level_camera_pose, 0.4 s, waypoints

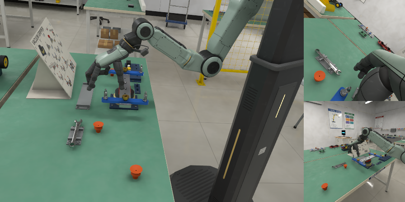R -127 479 954, -5 100 -1, -95 -5 -30, 101, tips 19 -8 149, 28 121 151, 6 105 150, -13 49 79. Base. Camera 1432, 6 48 87, 99 -11 0
R468620489495600499405495470101t500500500i500500500m500500500r500500500 B500500500

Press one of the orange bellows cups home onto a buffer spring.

R468619489495600499405495471115t500496499i503502499m502518500
